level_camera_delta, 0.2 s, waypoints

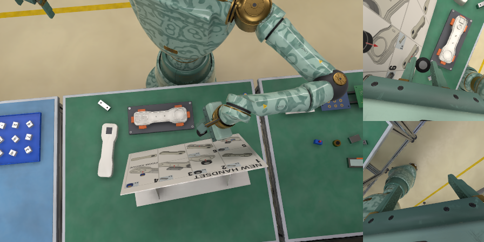R -482 841 596, 0 100 0, -91 0 41, 110. L 65 947 205, -41 91 -10, -28 -2 96, 33. Base. Camera 1100, 0 97 24, 100 0 0

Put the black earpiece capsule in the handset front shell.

R500500500500500500500 L431553571497518507490 B500500500
